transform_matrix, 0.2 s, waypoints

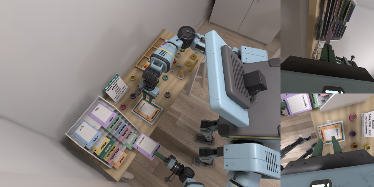R 545 -41 214, 11 23 -97, 91 -42 0, 30. L 454 233 66, 90 -43 1, 0 2 100, 2. Base. Camera 417 404 1224, 16 -42 -89, -98 -18 -9
right matrix: 0.409 0.906 0.107 0.545 0.876 -0.422 0.231 -0.041 0.255 0.000 -0.967 0.214; gripper: 0.030
left matrix: 0.431 -0.002 0.902 0.454 0.902 0.019 -0.431 0.233 -0.016 1.000 0.009 0.066; gripper: 0.002
base: 0.000 0.000 0.000

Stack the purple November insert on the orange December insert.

right matrix: 0.409 0.906 0.108 0.545 0.876 -0.423 0.231 -0.041 0.255 0.000 -0.967 0.214
left matrix: 0.431 -0.004 0.902 0.420 0.902 0.020 -0.431 0.201 -0.016 1.000 0.013 0.080; gripper: 0.003
